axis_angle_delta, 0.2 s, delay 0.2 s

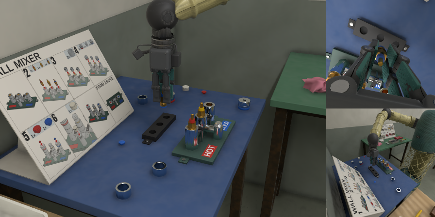R 880 115 965, 1 0 -100, 32 -95 1, 19. Camera 334 876 1390, 52 -73 -45, -82 -58 -1

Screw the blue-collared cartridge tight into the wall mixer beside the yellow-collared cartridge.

position: -4.8 -4.3 6.0; rotation: -0.01 0.03 1.00 17.4; gripper: 0.0
